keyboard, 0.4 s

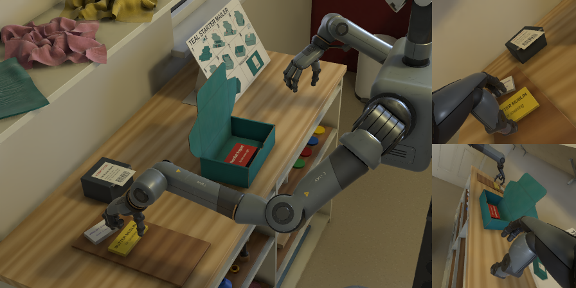R 244 1089 1774, -8 100 -3, -89 -8 -45, 63, tips 17 7 124, 27 86 125, 6 87 124, -16 87 121. L -307 1187 1218, -1 100 -1, 89 0 -46, 69, tips 17 -5 124, 27 -90 125, 6 -90 125, -13 -40 66. Base. Camera 1248, -3 60 80, 100 5 0

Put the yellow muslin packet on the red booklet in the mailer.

L> f4 w1
